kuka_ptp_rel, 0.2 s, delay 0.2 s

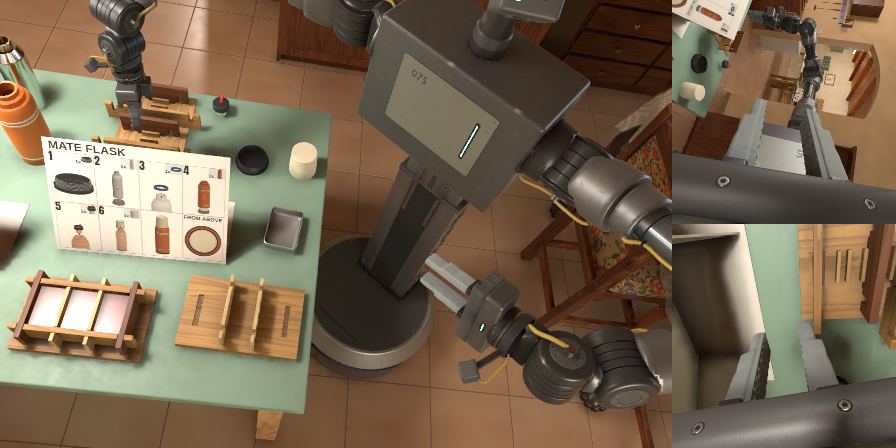R joints 86 80 -103 87 -68 5 -39, 418 -610 222, 9 9 -99, -68 -72 -13, 27. L joints -43 116 42 119 7 48 -2, 429 194 598, -9 -97 -24, -15 -23 96, 32. Torso joints 897. Camera 836 235 1286, -45 -24 -86, -67 73 14

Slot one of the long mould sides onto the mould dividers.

R: PTP_REL {A1 -3.46, A2 -1.44, A3 -0.70, A4 -3.09, A5 3.01, A6 0.36, A7 1.01}
L: PTP_REL {A1 0.07, A2 -0.08, A3 -0.02, A4 0.07, A5 -0.05, A6 0.00, A7 -0.03}
